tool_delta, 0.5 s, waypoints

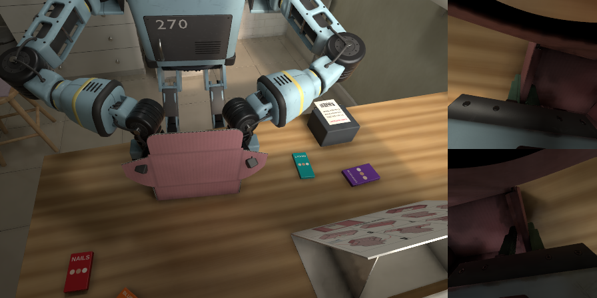R -161 645 449, 1 100 0, -99 1 -13, 24. L 55 656 474, 0 100 -1, -99 0 -13, 9. Base. Camera 683, 3 77 64, 100 -3 0

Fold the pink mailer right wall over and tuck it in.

R500502499498500499489 L500498502501498499491 B500500499
